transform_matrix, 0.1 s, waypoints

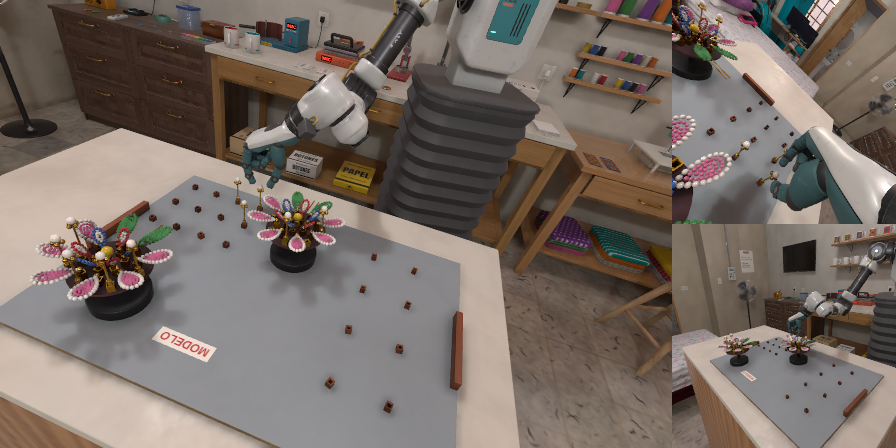R 397 -499 89, 0 -5 -100, -4 -100 5, 12, tips 15 28 125, 15 66 126, 6 44 74, -10 40 66, -21 39 59. Base. Camera 1015 -361 475, -80 5 -60, -7 98 16
matrix: 0.999 -0.036 0.004 0.397 -0.036 -0.998 -0.048 -0.499 0.006 0.048 -0.999 0.089; gripper: 0.012; thumb: 0.015 0.028 0.125; index: 0.015 0.066 0.126; middle: 0.006 0.044 0.074; ring: -0.010 0.040 0.066; little: -0.021 0.039 0.059
base: 0.000 0.000 0.000

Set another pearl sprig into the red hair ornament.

matrix: 0.999 -0.036 0.004 0.398 -0.036 -0.998 -0.048 -0.499 0.006 0.048 -0.999 0.085; gripper: 0.011; thumb: 0.015 0.029 0.125; middle: 0.006 0.044 0.072; ring: -0.010 0.040 0.065; little: -0.022 0.039 0.059
